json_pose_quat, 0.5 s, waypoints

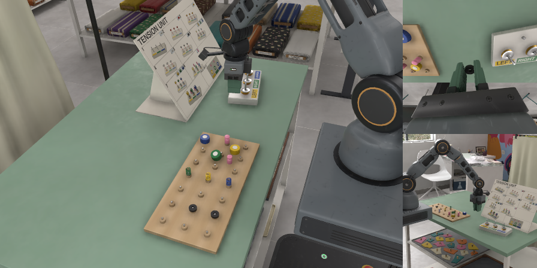R 460 -239 110, 0 0 -100, 21 -98 0, 19. Base. Camera 153 664 701, 33 -70 -63, -92 -40 -4
{"arm": {"position": [0.460, -0.239, 0.110], "rotation": [0.002, -0.994, -0.108, -0.001], "gripper": 0.019}, "base": [0.000, 0.000, 0.000]}

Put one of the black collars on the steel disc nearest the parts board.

{"arm": {"position": [0.457, -0.338, 0.094], "rotation": [-0.001, -0.994, -0.108, -0.001], "gripper": 0.013}}
